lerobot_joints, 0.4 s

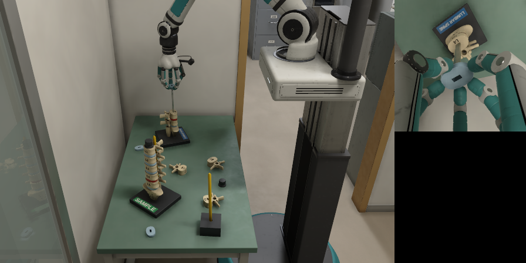R joints 29 43 103 0 34 -50, 526 -257 1025, 0 0 -100, 93 37 0, 26, tips 0 -28 146, 27 -9 146, 11 14 146, -10 14 146, -28 -9 146. Torso joints 888. Base. Camera 396 1250 1679, 1 -86 -51, -100 -1 0
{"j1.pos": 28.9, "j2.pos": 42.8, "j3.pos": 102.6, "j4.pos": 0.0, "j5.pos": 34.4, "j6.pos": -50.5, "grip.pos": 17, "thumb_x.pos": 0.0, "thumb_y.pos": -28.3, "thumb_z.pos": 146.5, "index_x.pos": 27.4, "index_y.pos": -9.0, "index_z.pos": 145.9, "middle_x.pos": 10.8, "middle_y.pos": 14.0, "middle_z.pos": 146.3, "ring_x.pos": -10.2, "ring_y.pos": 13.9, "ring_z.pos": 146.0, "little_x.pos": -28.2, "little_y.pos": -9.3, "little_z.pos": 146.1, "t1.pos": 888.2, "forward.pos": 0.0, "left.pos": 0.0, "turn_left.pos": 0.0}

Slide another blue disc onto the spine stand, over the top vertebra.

{"j1.pos": 28.9, "j2.pos": 43.8, "j3.pos": 102.4, "j4.pos": 0.0, "j5.pos": 33.6, "j6.pos": -50.5, "grip.pos": 7, "thumb_x.pos": 0.0, "thumb_y.pos": -20.2, "thumb_z.pos": 143.4, "index_x.pos": 18.1, "index_y.pos": -7.6, "index_z.pos": 142.6, "middle_x.pos": 8.7, "middle_y.pos": 7.9, "middle_z.pos": 143.7, "ring_x.pos": -8.1, "ring_y.pos": 7.7, "ring_z.pos": 142.8, "little_x.pos": -19.1, "little_y.pos": -7.3, "little_z.pos": 143.0, "t1.pos": 888.2, "forward.pos": -0.2, "left.pos": -0.2, "turn_left.pos": 0.0}
